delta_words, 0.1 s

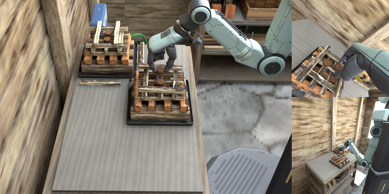R 60 844 1049, 0 100 0, -100 0 1, 13, tips 20 34 149, 21 77 150, 8 54 75, -13 51 67. Base. Camera 1015, 1 69 73, 100 -1 0

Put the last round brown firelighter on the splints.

R down 6 away 1 tipaway 0 close 13t501512497i502488497m500500500r500500500
